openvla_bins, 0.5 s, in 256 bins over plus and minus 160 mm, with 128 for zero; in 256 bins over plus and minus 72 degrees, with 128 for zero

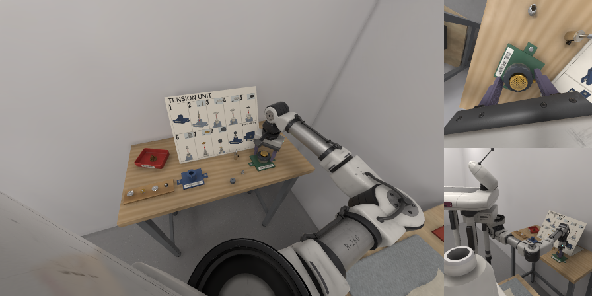R 193 33 680, 0 70 71, -85 -37 37, 66. Base. Head 21 45. Camera 556, 0 -70 -71

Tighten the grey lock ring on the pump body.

128 128 128 127 54 53 153 128 128 128 128 128
